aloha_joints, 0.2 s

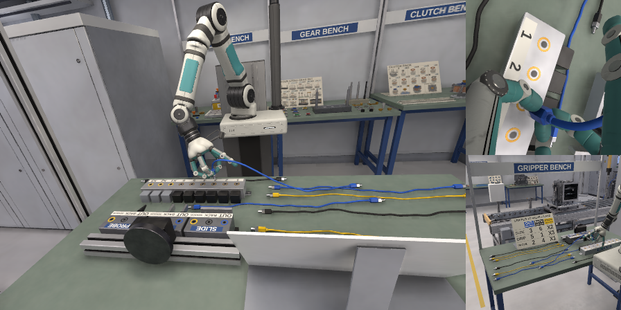R joints 30 19 129 50 42 -39, 474 -93 90, 28 43 -86, 84 -54 0, 12, tips 0 -16 132, 95 -31 143, 7 11 132, -9 11 131, -89 -29 145. Torso joints 659. Base. Camera 1152 87 473, -90 -14 -41, -10 99 -11
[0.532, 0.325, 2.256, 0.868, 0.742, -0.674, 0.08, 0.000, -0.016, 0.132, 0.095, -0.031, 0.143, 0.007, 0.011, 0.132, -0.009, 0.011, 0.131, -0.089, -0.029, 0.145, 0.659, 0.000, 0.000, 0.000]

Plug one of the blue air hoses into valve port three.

[0.547, 0.353, 2.247, 0.887, 0.740, -0.699, 0.00, 0.000, -0.007, 0.125, 0.094, -0.031, 0.143, 0.007, 0.008, 0.130, -0.008, 0.002, 0.127, -0.089, -0.029, 0.145, 0.659, 0.000, 0.000, 0.000]
